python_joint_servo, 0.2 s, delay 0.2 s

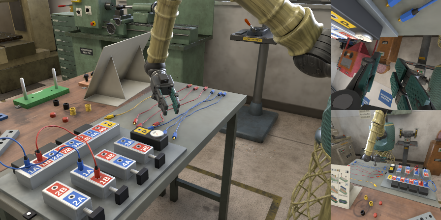R joints 137 29 -55 115 58 -95 3, 431 -546 127, 35 85 -39, -93 38 0, 32. Torso joints 635. Camera 1036 171 548, -57 -71 -42, -77 63 -1
arm.servo_j([2.392, 0.502, -0.967, 2.007, 1.004, -1.653, 0.055])
arm.gripper.move(0.032)
torso.move(0.635)

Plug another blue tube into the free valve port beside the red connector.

arm.servo_j([2.440, 0.613, -1.023, 2.113, 1.176, -1.619, 0.032])
